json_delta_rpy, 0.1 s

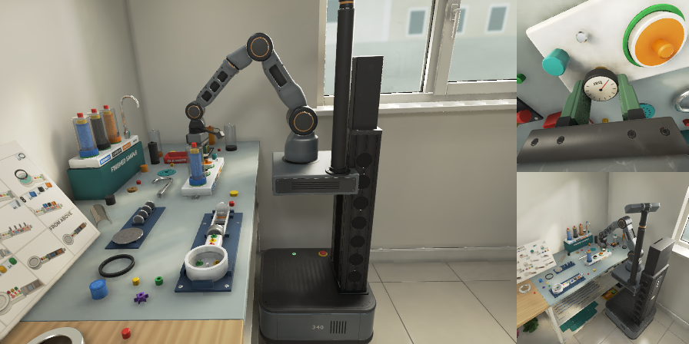R 473 33 54, 0 0 -100, 13 99 0, 38. Base. Camera 167 1244 427, 5 -94 -35, -100 -4 -4

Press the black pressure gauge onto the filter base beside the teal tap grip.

{"arm": {"position": {"x": -0.1, "y": 0.0, "z": 5.9}, "rotation": {"roll": 0.0, "pitch": -0.4, "yaw": 0.0}, "grip": 0.57}}
